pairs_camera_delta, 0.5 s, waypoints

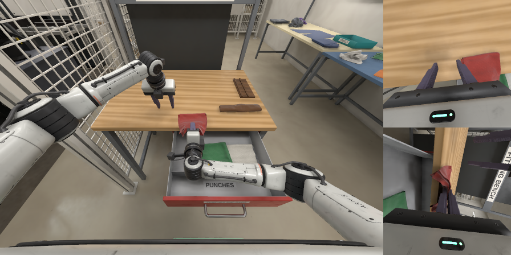R 5 -7 637, 0 -54 84, 0 -84 -54, 4. L -134 -114 660, 0 37 93, 100 0 0, 60. Base. Head 0 49. Camera 1372, 0 -66 -75

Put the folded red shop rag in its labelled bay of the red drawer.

R: position x=-1 y=-15 z=-42 rotation rx=-14.8 ry=+0.0 rz=+0.1 grip=-4 | L: position x=+0 y=+0 z=+0 | base forward=+0 left=+0 turn_left=+0.0 | head pan=+0.0 tilt=-0.1
